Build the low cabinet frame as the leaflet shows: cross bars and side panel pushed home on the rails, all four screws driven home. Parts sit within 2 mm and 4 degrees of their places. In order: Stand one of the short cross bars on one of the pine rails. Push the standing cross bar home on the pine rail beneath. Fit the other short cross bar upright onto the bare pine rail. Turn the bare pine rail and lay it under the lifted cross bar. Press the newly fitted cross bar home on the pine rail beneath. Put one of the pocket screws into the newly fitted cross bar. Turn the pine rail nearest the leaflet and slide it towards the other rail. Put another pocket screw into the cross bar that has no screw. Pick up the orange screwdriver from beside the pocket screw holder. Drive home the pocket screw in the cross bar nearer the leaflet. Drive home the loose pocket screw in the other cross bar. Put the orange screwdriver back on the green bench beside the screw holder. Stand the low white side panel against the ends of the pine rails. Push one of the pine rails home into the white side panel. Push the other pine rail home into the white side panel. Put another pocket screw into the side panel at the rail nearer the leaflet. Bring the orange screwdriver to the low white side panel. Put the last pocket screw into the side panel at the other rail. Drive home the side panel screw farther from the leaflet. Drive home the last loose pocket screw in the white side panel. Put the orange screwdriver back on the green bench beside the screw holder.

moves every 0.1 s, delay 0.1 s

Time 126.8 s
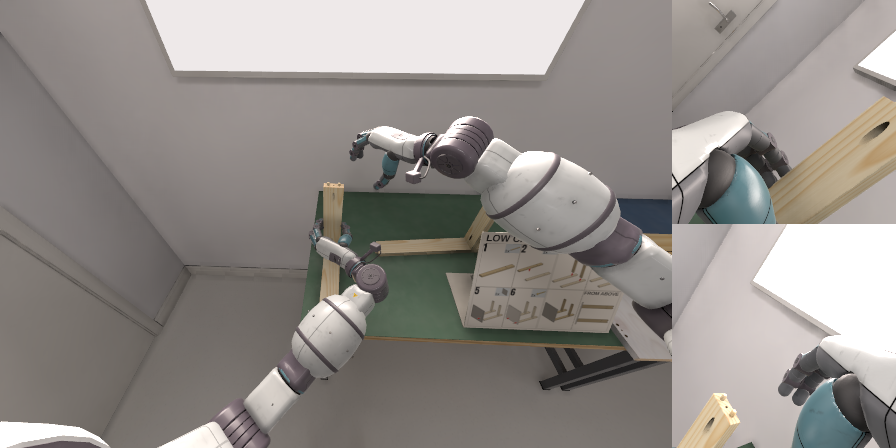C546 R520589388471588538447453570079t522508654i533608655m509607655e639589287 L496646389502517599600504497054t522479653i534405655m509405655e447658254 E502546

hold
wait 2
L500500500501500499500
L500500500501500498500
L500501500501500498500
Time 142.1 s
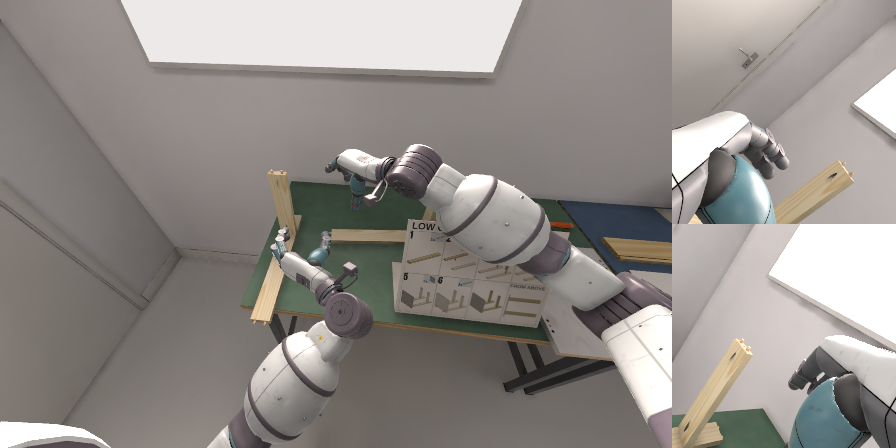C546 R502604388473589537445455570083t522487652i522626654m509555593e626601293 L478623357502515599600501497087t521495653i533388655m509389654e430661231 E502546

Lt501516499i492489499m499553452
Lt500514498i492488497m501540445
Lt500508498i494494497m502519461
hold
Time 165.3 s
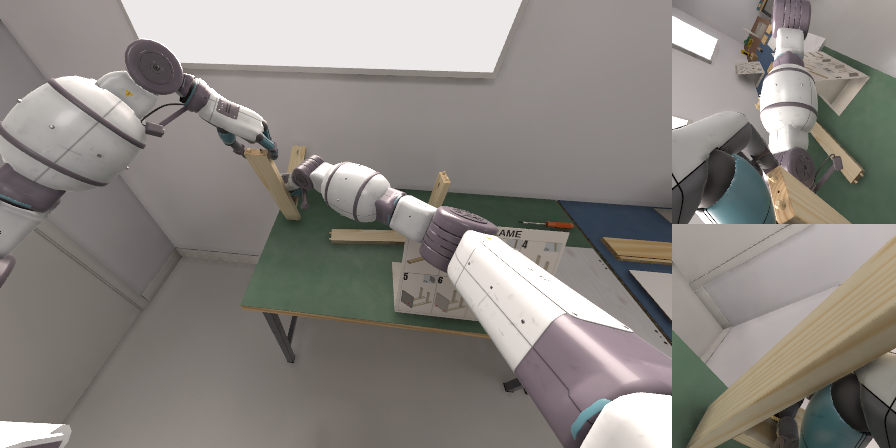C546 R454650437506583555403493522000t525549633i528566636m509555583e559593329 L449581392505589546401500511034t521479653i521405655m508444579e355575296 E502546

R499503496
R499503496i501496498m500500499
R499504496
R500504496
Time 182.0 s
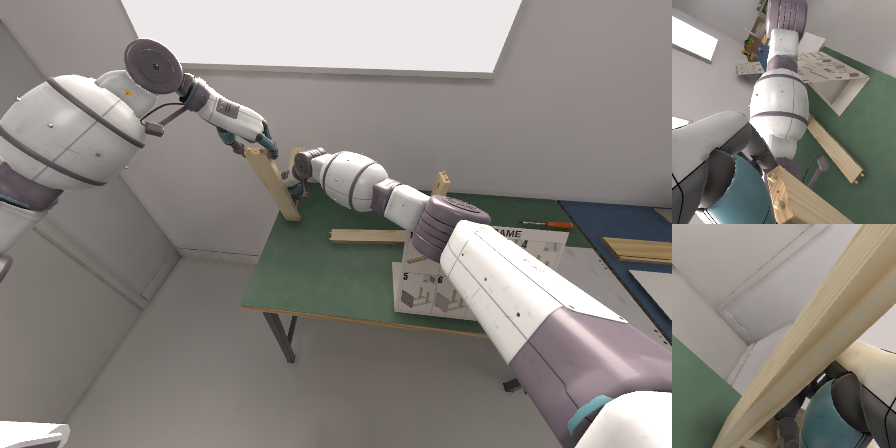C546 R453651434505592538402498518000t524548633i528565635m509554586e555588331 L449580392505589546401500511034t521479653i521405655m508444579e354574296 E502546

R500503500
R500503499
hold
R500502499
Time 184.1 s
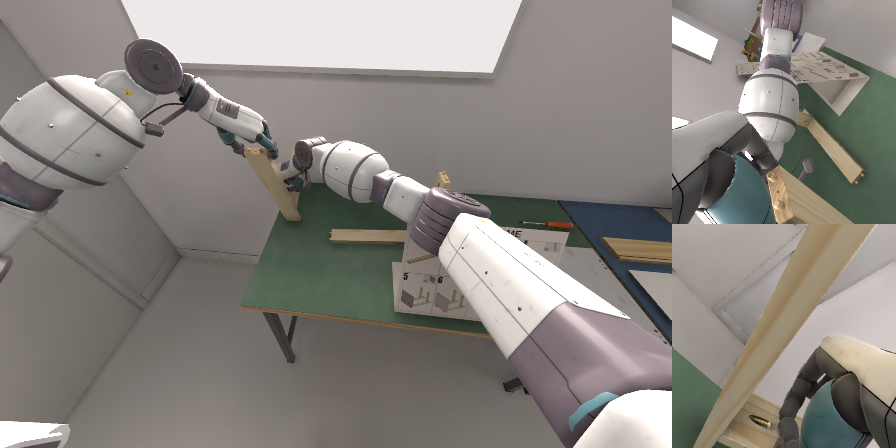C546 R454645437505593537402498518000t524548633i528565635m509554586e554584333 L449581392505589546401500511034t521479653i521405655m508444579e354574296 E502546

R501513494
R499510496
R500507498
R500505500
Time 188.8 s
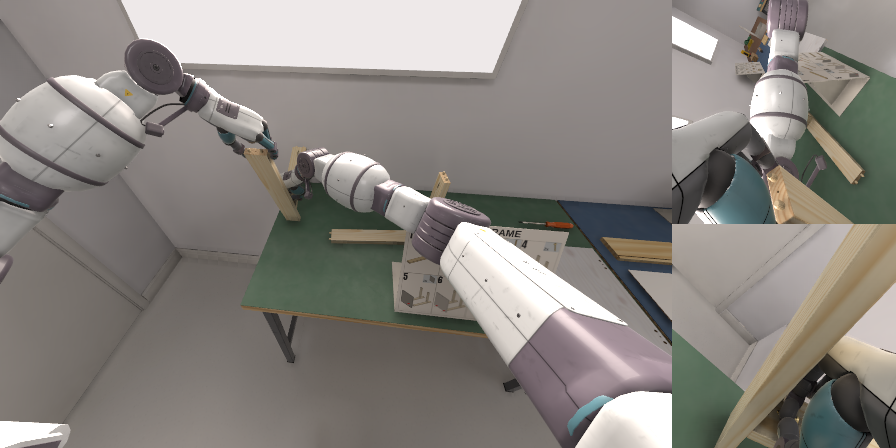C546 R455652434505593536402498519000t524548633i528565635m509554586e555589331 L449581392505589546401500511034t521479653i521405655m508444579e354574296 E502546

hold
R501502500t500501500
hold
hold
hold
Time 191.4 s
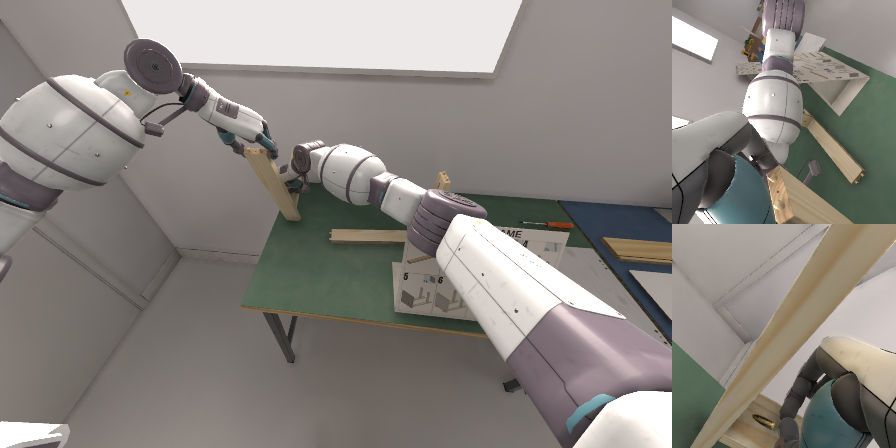C546 R453647437505591542401499516000t524547633i528568635m509554587e552585332 L449580392505589546401500511034t521479653i521405655m508444579e354574296 E502546

R502509494t500494500m499500505
R501508497t500498500i499502500
R501506499500500499500
R501504500
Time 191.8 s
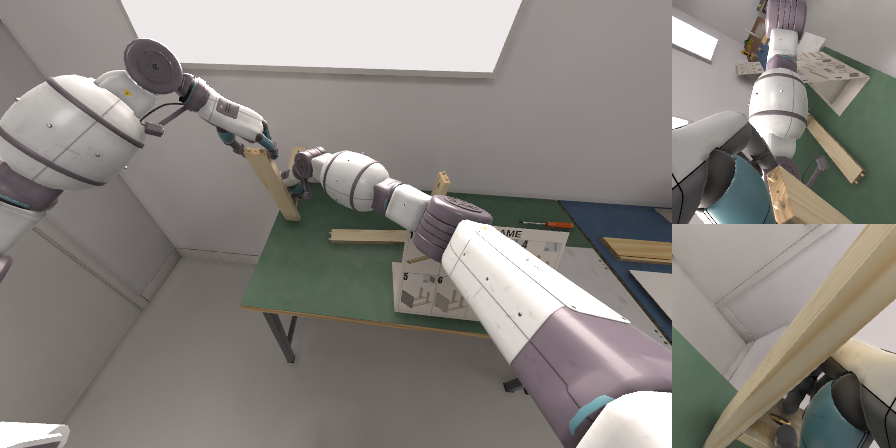C546 R454650435505590542401499515004t524541633i526576635m508554593e556587331 L449580392505589546401500511034t521479653i521405655m508444579e354574296 E502546

R501503501
hold
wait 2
R501501500
hold
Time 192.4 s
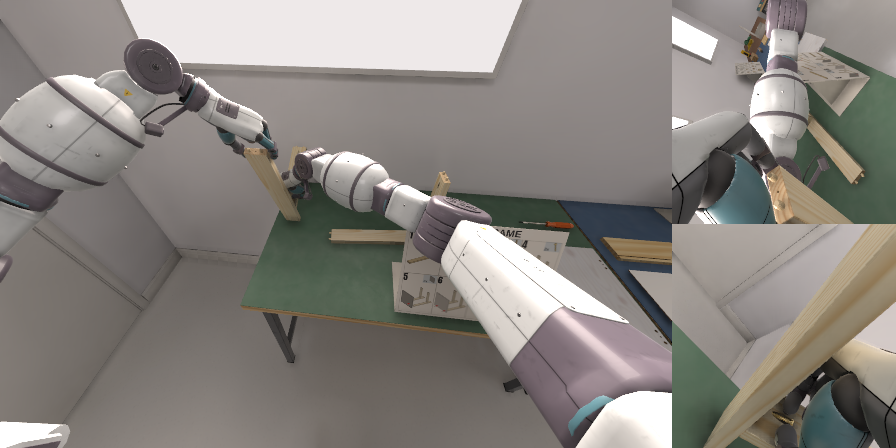C546 R454651435506590542401499515004t524541633i526576635m508554593e555588331 L449580392505589546401500511034t521479653i521405655m508444579e354574296 E502546

R502501500
R502501500
hold
R501501501
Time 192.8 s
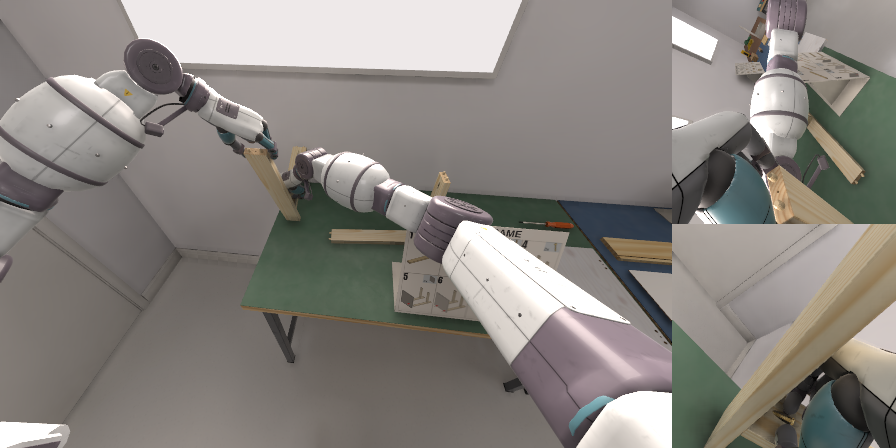C546 R455651435506590542401499515004t524541633i526576635m508554593e556588331 L449580392505589546401500511034t521479653i521405655m508444579e354574296 E502546

R501501501
Ri500501501
hold
hold
R501501500
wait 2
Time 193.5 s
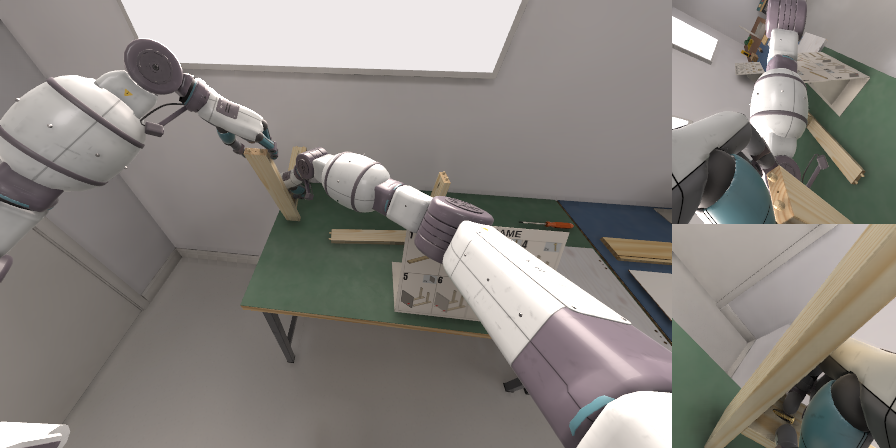C546 R455651435506590542401499515004t524541633i527576635m508554593e556588331 L449580392505589546401500511034t521479653i521405655m508444579e354574296 E502546

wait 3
R501501501
Ri499500500
hold
hold
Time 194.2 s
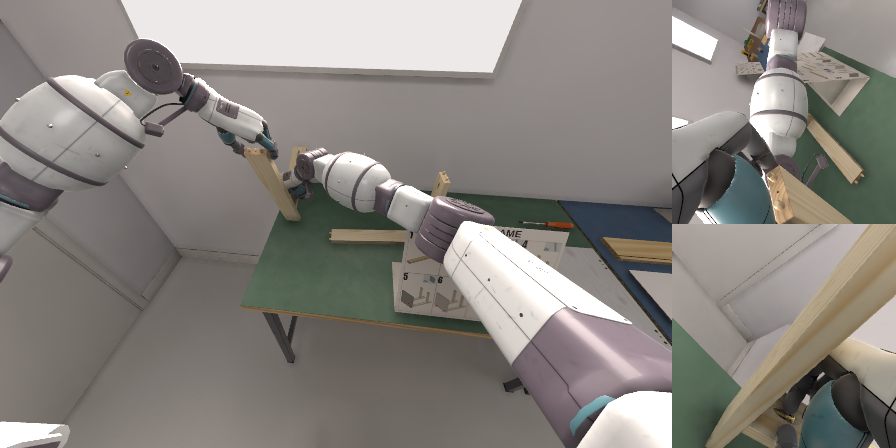C546 R455651435506590542401499515004t524541633i526576636m508554593e557588331 L449580392505589546401500511034t521479653i521405655m508444579e354574296 E502546

hold
R498493498502497501500
R497484496503493503500
R496480498506488505500
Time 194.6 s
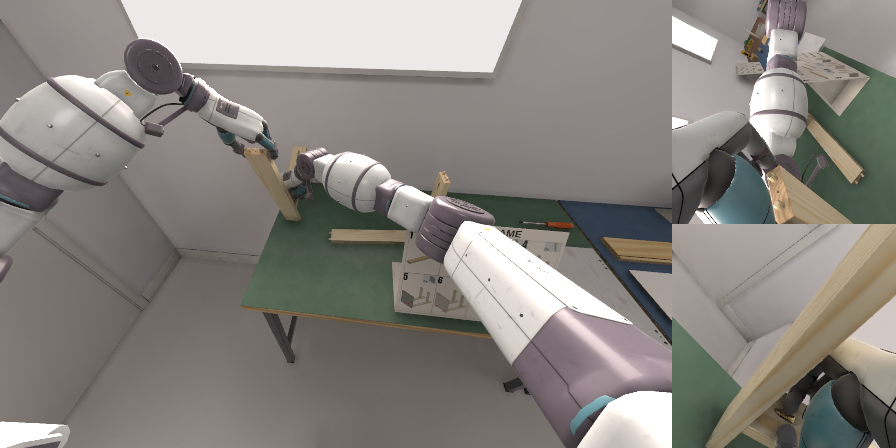C546 R455650435505590543401499514004t524541633i526576636m508554593e557588331 L449580392505589546401500511034t521479653i521405655m508444579e354574296 E502546

R496483502508484506500i500499500 Lt503468492
R497488504509482507500
R497489506509481507500
R497492507510481507500
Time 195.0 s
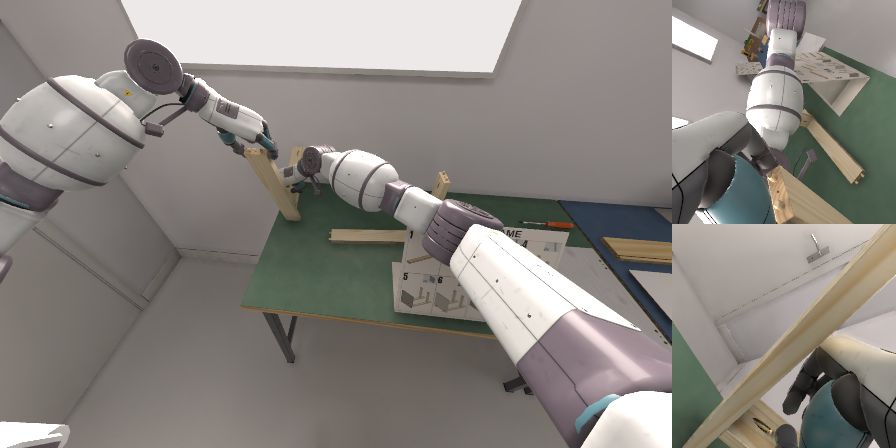C546 R453643435489585551401491493004t524541633i526576636m508554593e561590330 L449580392505589546401500511034t521479653i521405655m508444579e354574296 E502546

R497495508510481507500
R498498509510481507500
R497499510509481507500
R497501509508484506500
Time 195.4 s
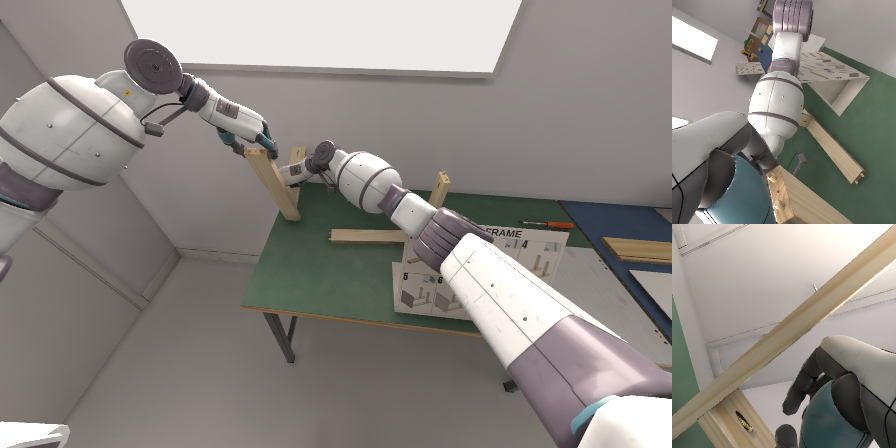C546 R451639438467576556407485466004t524541633i526576636m508554593e556595328 L449580392505589546401500511034t521479653i521405655m508444579e354574296 E502546

R497501508506488504500
R498501505504494502500
hold
R501501500
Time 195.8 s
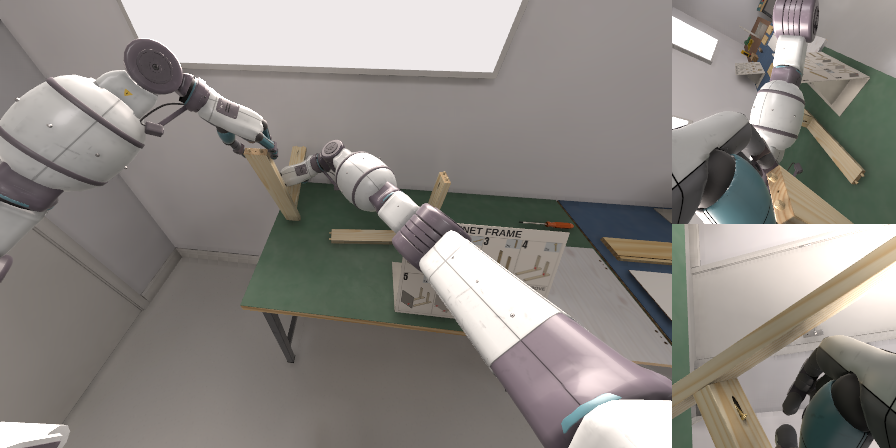C546 R449639441452568555416482448004t524541633i526576636m508554593e546592329 L449580392505589546401500511034t521479653i521405655m508444579e354574296 E502546

hold
hold
hold
R500502499498505498500
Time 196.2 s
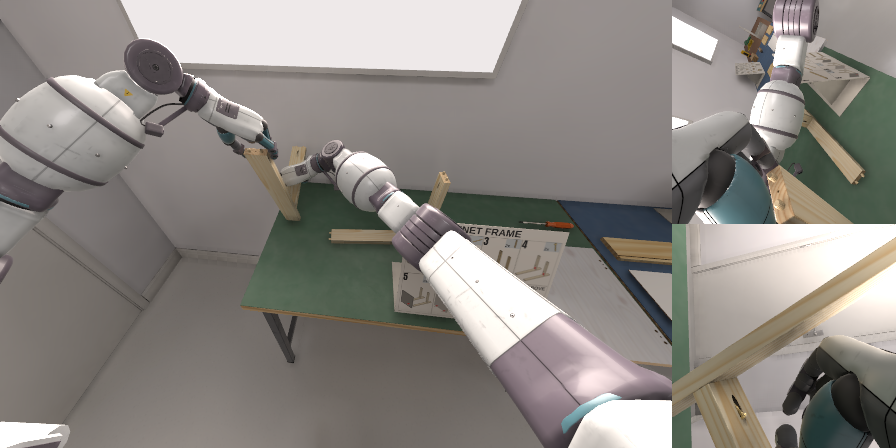C546 R450639441452568555416483449004t524541633i526576636m508554593e546593329 L449580392505589546401500511034t521479653i521405655m508444579e354574296 E502546

R501504497496510496500e519504499
R502505494494515493500
R502505494492519492500
R501506493491521492500
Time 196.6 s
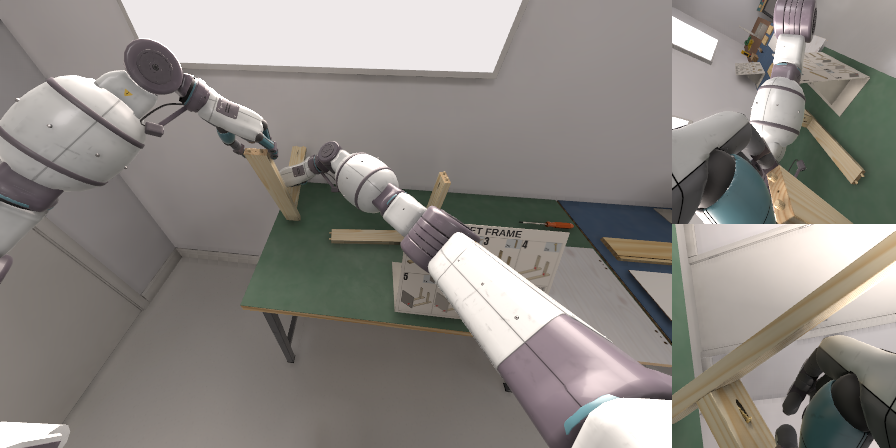C546 R450641440463573557409485460004t524541633i526576636m508554593e552594329 L449581392506589546401500512034t521479653i521405655m508444579e354574296 E502546

R501508493491522492500
R501507493492522492500
R501508494492521492500
R501510495492518493500
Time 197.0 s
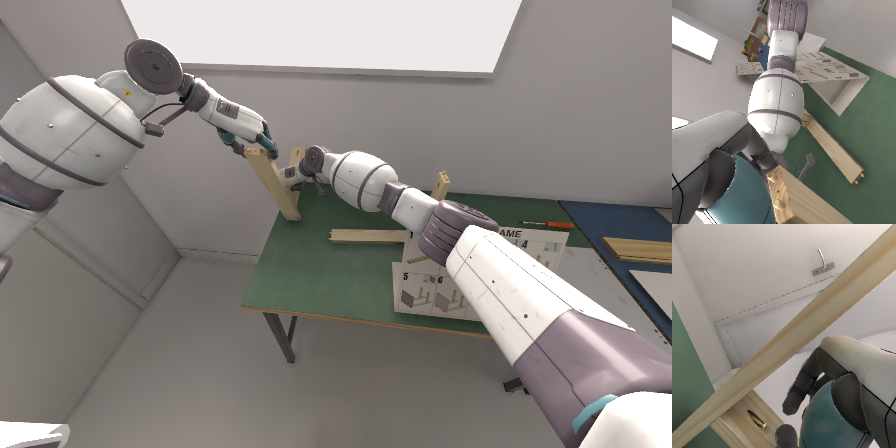C546 R452644438489582556401493491004t524541633i526576636m508554593e559589330 L449581392505589546401500511034t521479653i521405655m508444579e354574296 E502546

R501512496494514494500
R501511498497508497500
R500507500499503499500
R501504501
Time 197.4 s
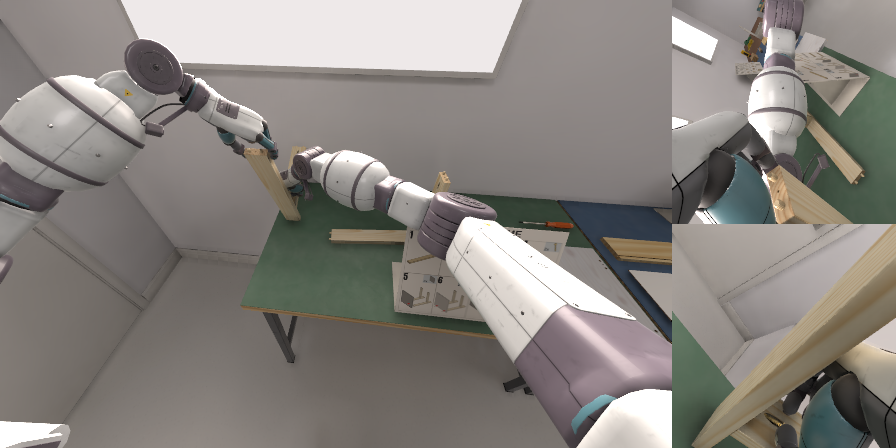C546 R453649436506587549401501511004t524541633i526576636m508554593e557586332 L449581392505589546401500511034t521479653i521405655m508444579e354574296 E502546

R500502501
R500502501
hold
hold
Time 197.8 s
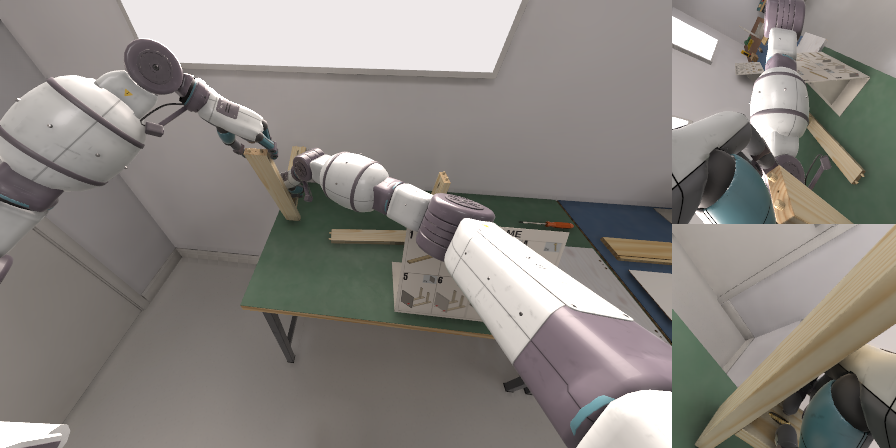C546 R453650436506587549401501511004t524541633i526576636m508554593e556587332 L449581392505589546401500511034t521479653i521405655m508444579e354574296 E502546

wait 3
R501500500
hold
R501500500
hold
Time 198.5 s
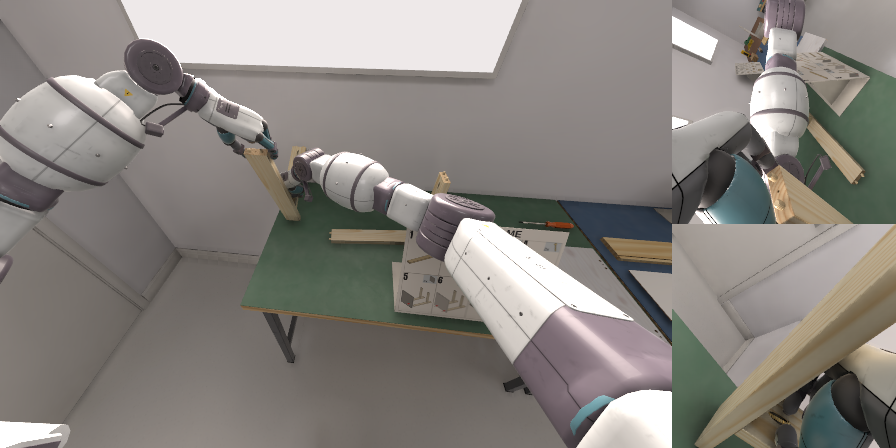C546 R454650436506587549401501511004t524541633i526576636m508554593e557587332 L449581392505589546401500511034t521479653i521405655m508444579e354574296 E502546

hold
R500501501500499502500
R499501501500499503500
R500502502500498504500
R499502501500498503500
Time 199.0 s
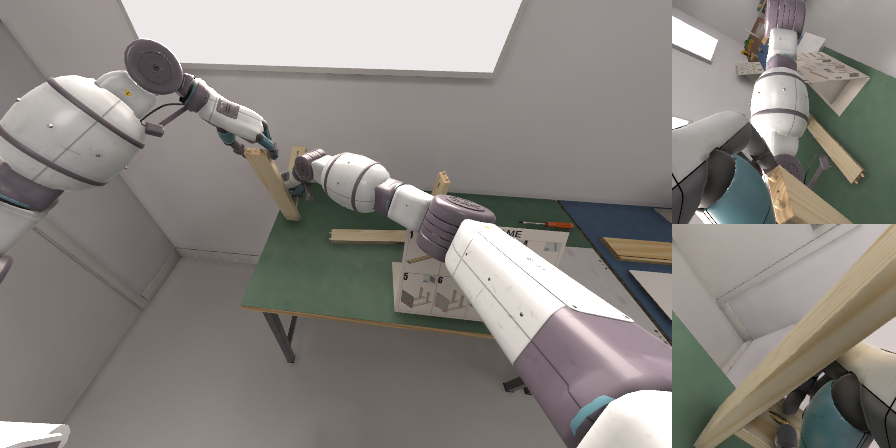C546 R454650436504587549401499510004t524541633i526576636m508554593e557587331 L449581392506589546401500511034t521479653i521405655m508444579e354574296 E502546

R500503501500499502500
R499501500
Ri500501500
hold
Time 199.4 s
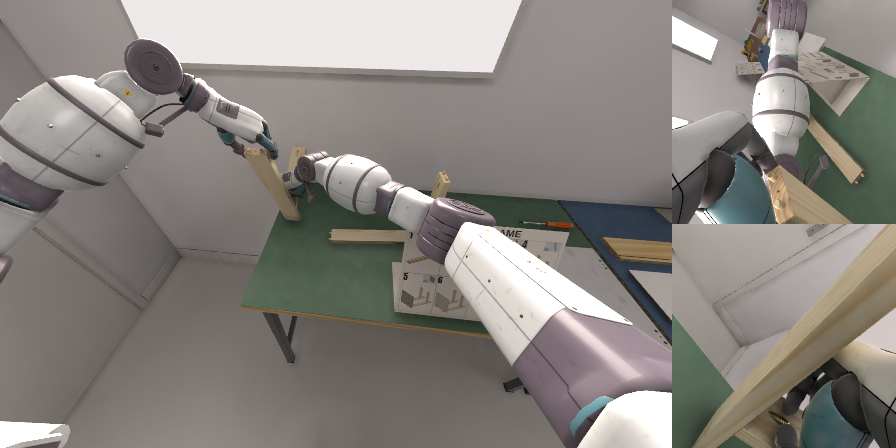C546 R453650437501587549400496509003t524541633i527575635m508554593e557589331 L449581392505589546401500511034t521479653i521405655m508444579e354574296 E502546

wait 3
R500500500t500501500i500499500
Rt500505500i500496500
hold
Ri500495500
Rt500503500i500495500
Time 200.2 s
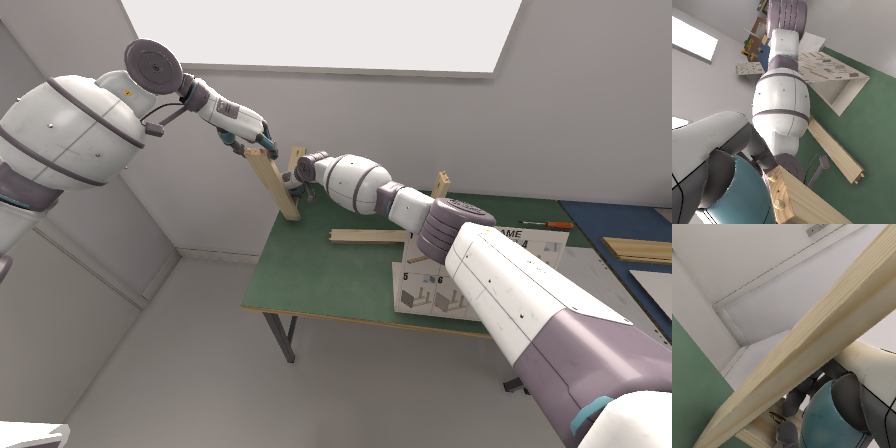C546 R453650436501587549400496509000t524545633i527572635m508554593e557589331 L449581392505589546401500511034t521479653i521405655m508444579e354574296 E502546

Rt500503500
Rt500503500i500495500
Rt500504500
Rt501500500i500500501
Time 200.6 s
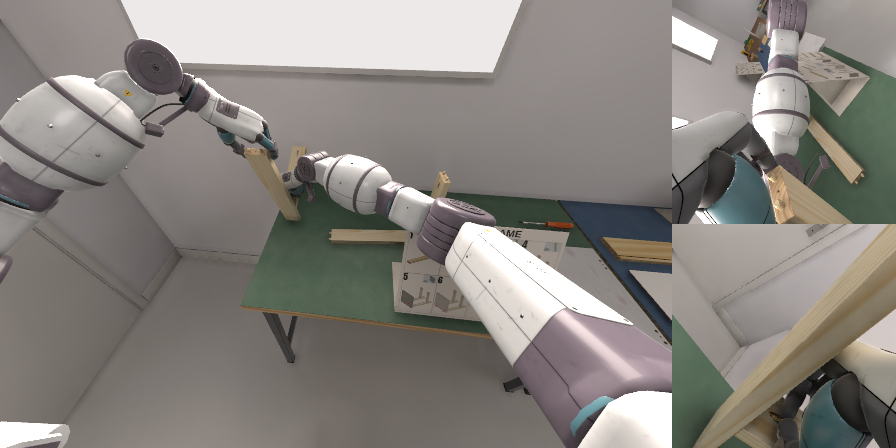C546 R453650436501587549400496509000t524547633i527568635m508554593e557589331 L449581392505589546401500511034t521479653i521405655m508444579e354574296 E502546

Rt501501499i501499499m500500499
Rt501503498i501497498m501500496
hold
Rm500500496
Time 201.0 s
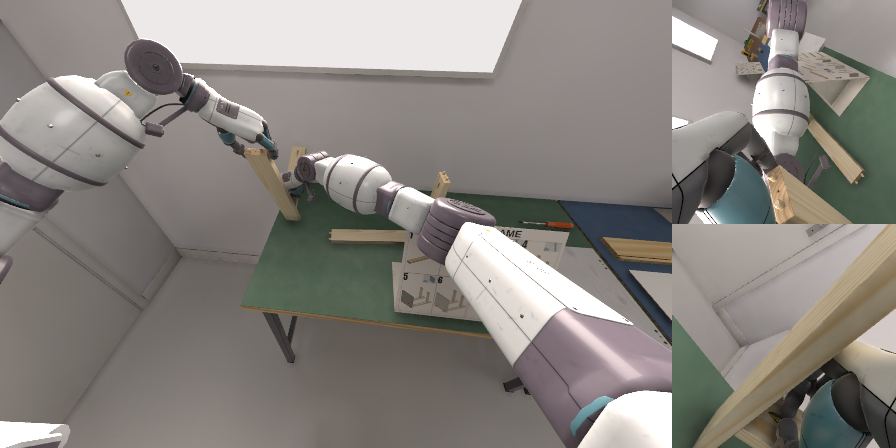C546 R453650436501587549400496509000t524548633i528567635m509554590e557589331 L449581392505589546401500511034t521479653i521405655m508444579e354574296 E502546

Ri500498499m500500496
Rm500500496
Rm500500496
Rt500503499m500500496
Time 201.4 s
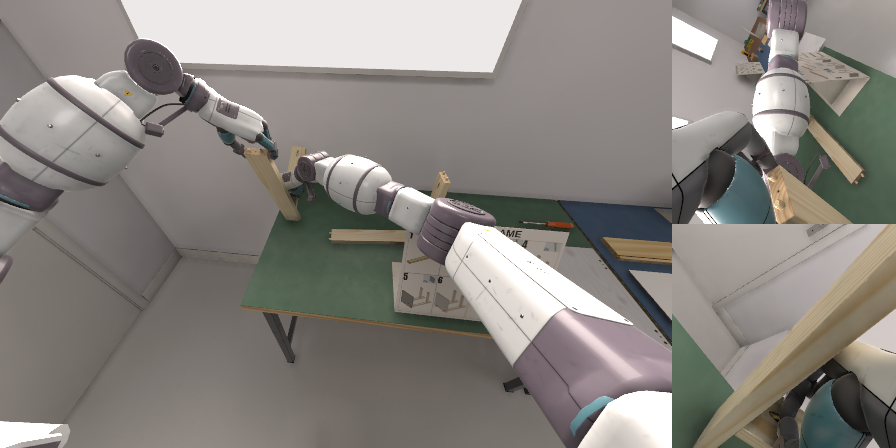C546 R453650436501587549400496509000t524549633i528566634m509554586e557589331 L449581392505589546401500511034t521479653i521405655m508444579e354574296 E502546

Rm500500496
Rm500501497
hold
hold
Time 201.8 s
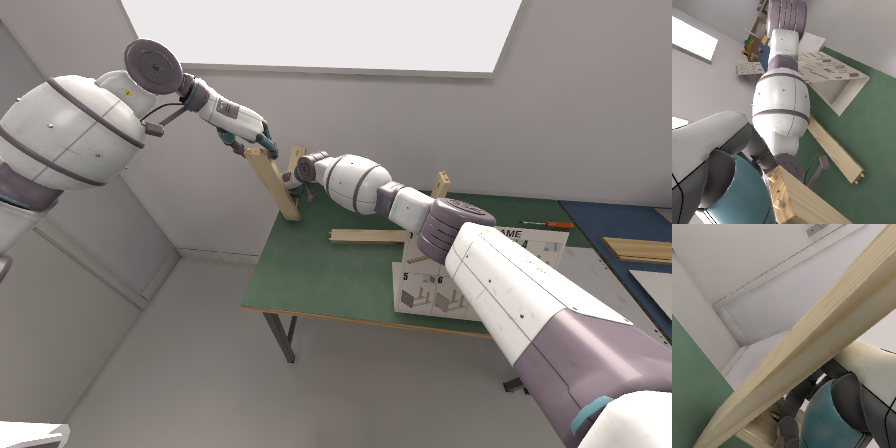C546 R453650436501587549400496509000t524549633i528566634m509555581e557589331 L449581392505589546401500511034t522479653i521405655m508444579e354574296 E502546

hold
hold
R500499501
R500499502 Lt501468492
R500498503i500498499
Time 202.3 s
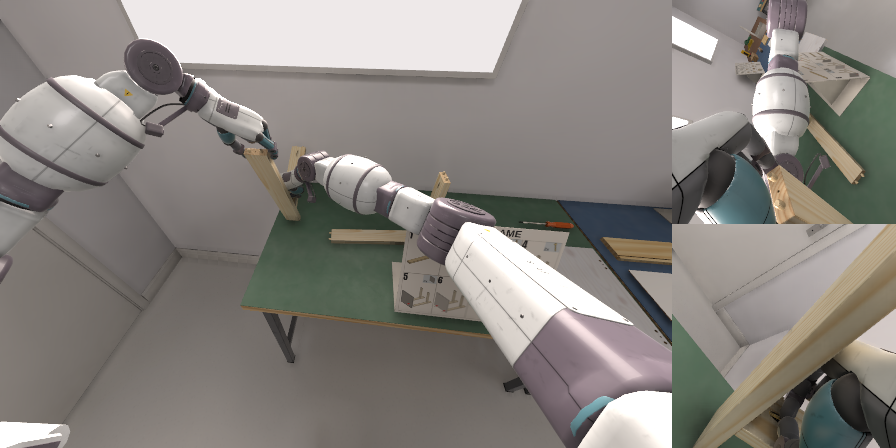C546 R453650436501587549400496509000t524549633i528566634m509555581e557589331 L449581392505589546401500511034t522479653i521405655m508444579e354574296 E502546

Rt500502499
R500499502t500501500i500499500m500500501
Rm500499503
hold
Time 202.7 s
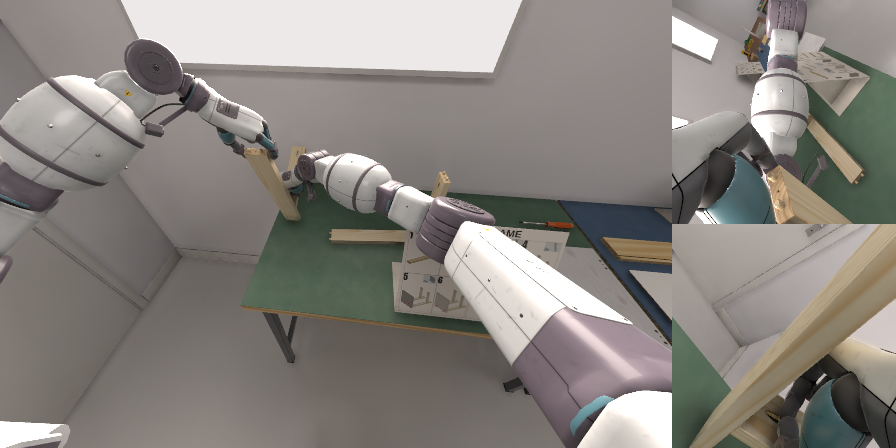C546 R453650437501587549400496509000t524549633i528566635m509555581e557588331 L449581392505589546401500511034t521479653i521405655m508444579e354574296 E502546

Rm500500503
Rm500500502
R500500501
R500499503
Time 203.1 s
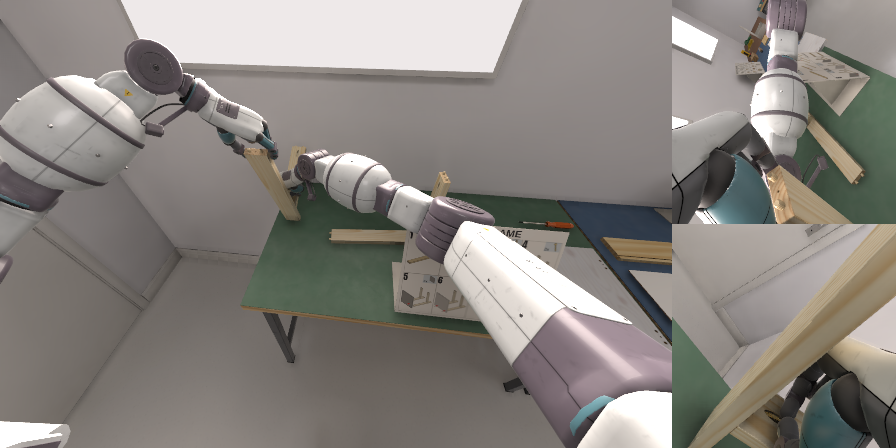C546 R453649437501587549400496509000t524549633i528566635m509555585e557588331 L449581392505589546401500511034t521479653i521405655m508444579e354574296 E502546

R501499504
R501499505
R501499504
hold
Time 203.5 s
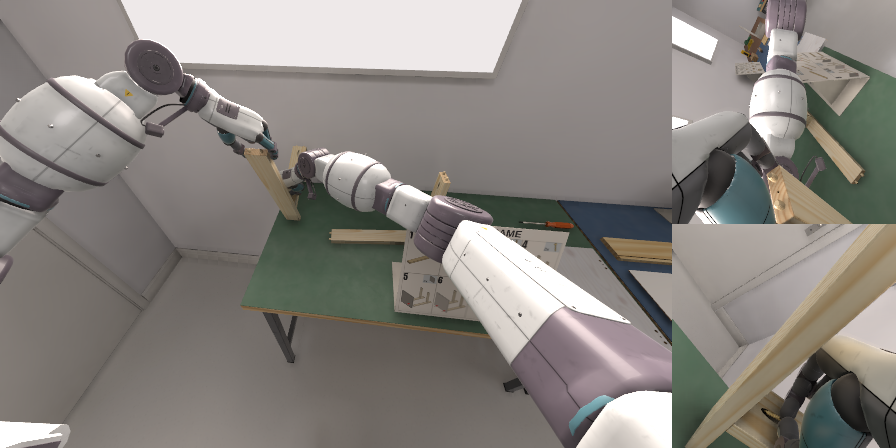C546 R453649439501587549400496509000t524549633i528566635m509554585e556588331 L449581392505589546401500511034t521479653i521405655m508444579e354574296 E502546

hold
hold
R500501499506500500500e509500500
R500502499511500499500
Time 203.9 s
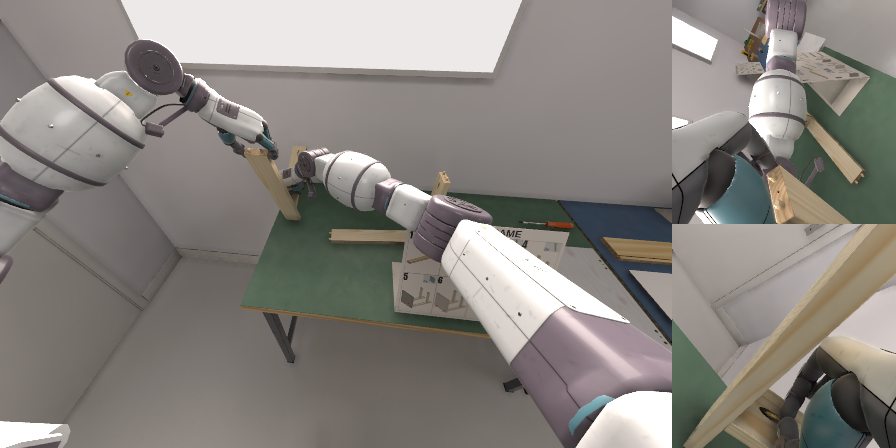C546 R453649439501587550400496509000t524549633i528566635m509554585e555587331 L449581392505589546401500511034t521479653i521405655m508444579e354574296 E502546

R500503498512500498500
R500502497510500499500
R500502497
R500503497501500500500t500502499i500498500m500500499
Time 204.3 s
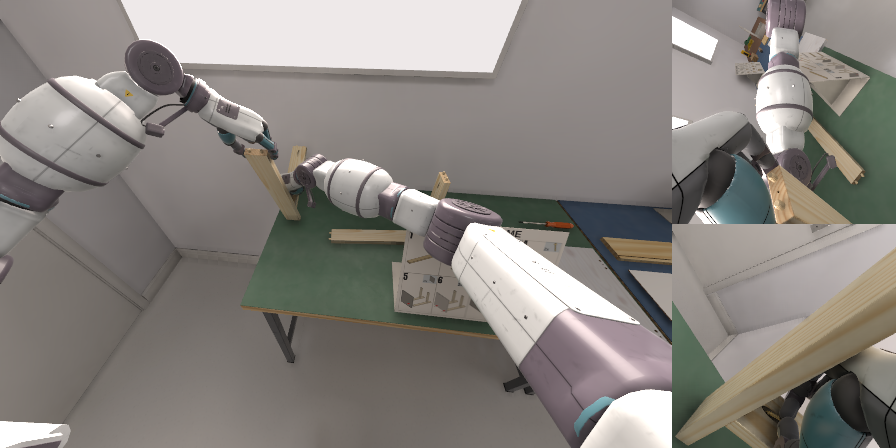C546 R454649439502578562400496508000t524549633i528566635m509554585e560589330 L449581392506589546401500511034t521479653i521405655m508444579e354574296 E502546

R499502498498500500500t501503498i501498499m500500498
R499502498497500500500i501497499
Rm500501498
Rm500501498
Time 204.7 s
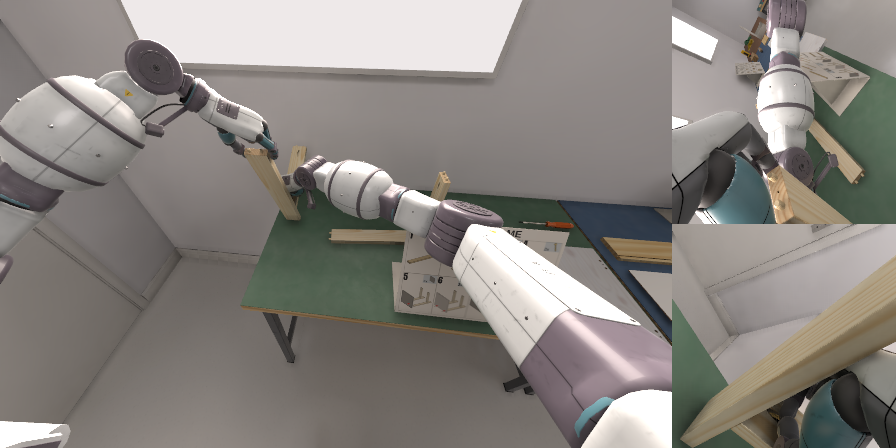C546 R453650438502580560400496508000t524549633i528565635m509554583e561589330 L449581392505589546401500511034t521479653i521405655m508444579e354574296 E502546

hold
R500500500t500501500i500499500m500499500
Rm500499502
hold
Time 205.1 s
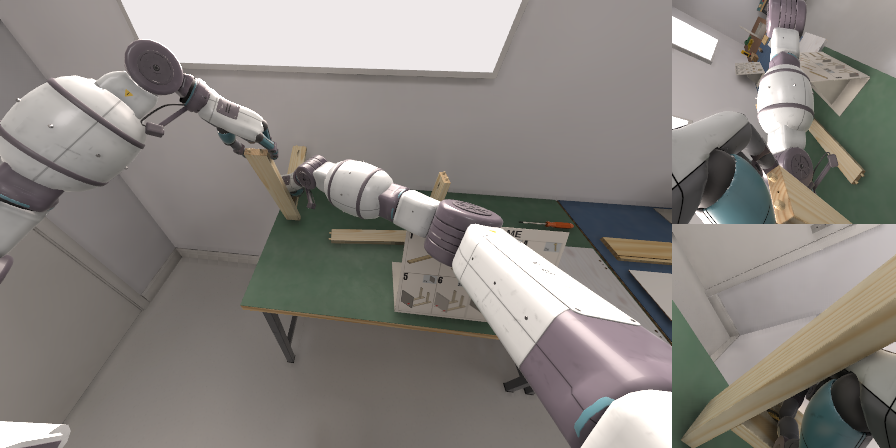C546 R453650438502580560400496508000t524549633i528565635m509555582e561589330 L449581392505589546401500511034t521479653i521405655m508444579e354574296 E502546

R500500499498500500500m500500502
R499500499497500501500m500500502
R499500499497500501500i500499499
R500501498t500503499i500498499
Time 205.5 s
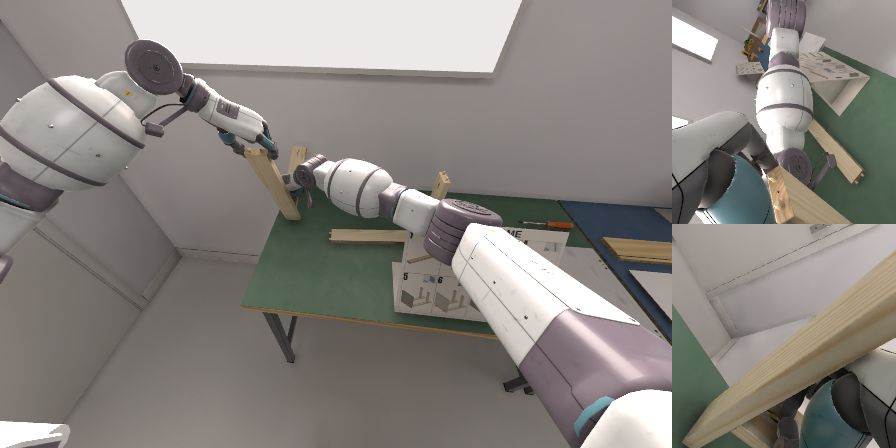C546 R453650437501581558400496508000t524549633i528566635m509554585e561589330 L449581392505589546401500511034t521479653i521405655m508444579e354574296 E502546

R500499498498500500500i500497498m500500499
R500499498m500501497
R499498498
R500499498499500500500m500501497
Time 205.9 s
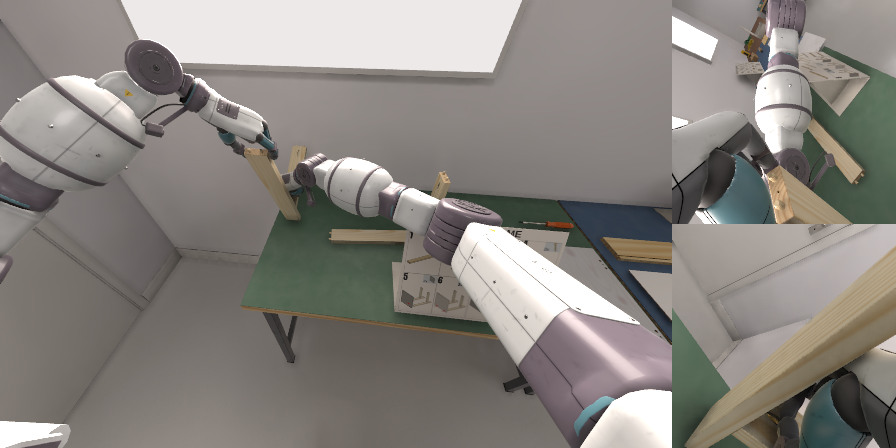C546 R453649436501583556400496508000t524549633i528565635m509555583e560589330 L449581392505589546401500511034t521479653i521405655m508444579e354574296 E502546

R500499498498500500500
R500499499498500500500
R500500498498500500500
Rt500502499i500499499m500499501
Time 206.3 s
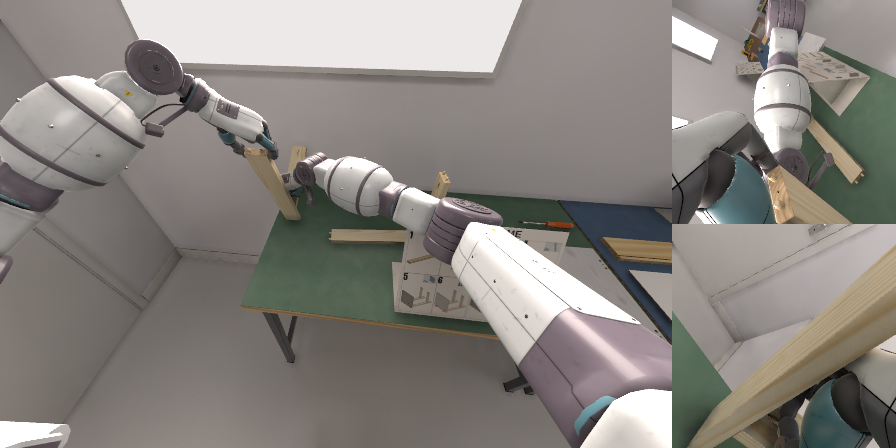C546 R453649436501584555400496509000t524549633i528565635m509556581e560588330 L449581392505589546401500511034t521479653i521405655m508444579e354574296 E502546

R500500499m500499502
Rt500501499i500499500m500499503
Rt501501499
Rm500500502
hold
R500501501
R500502501
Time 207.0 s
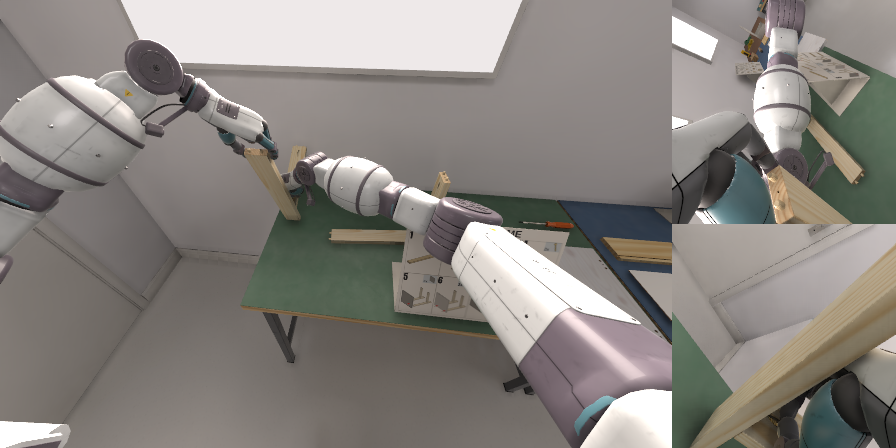C546 R453649435501584554400496509000t524549633i528566635m509554585e560588331 L449581392505589546401500511034t521479653i521405655m508444579e354574296 E502546

R500503501499500500500
R500503500
R500502500499500501500
R500502500
